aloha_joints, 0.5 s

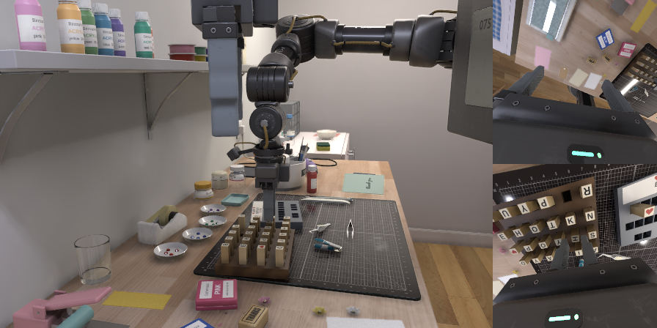R joints 97 24 -120 103 -62 1 -4, 504 -196 799, 0 0 -100, -16 -99 0, 24. L joints 131 28 -128 90 -75 35 144, 559 299 1071, 0 0 -100, 0 -100 0, 110. Torso joints 677. Base. Camera 537 675 1106, 2 -98 -22, -100 -2 -2
[2.288, 0.495, -2.231, 1.569, -1.304, 0.618, 2.518, 1.00, 1.697, 0.422, -2.089, 1.794, -1.089, 0.017, -0.063, 0.22, 0.677, 0.000, 0.000, 0.000]

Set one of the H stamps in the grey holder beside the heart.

[2.288, 0.495, -2.231, 1.569, -1.304, 0.618, 2.519, 1.00, 1.647, 0.417, -2.101, 1.760, -1.064, -0.018, -0.087, 0.22, 0.677, 0.000, 0.000, 0.000]
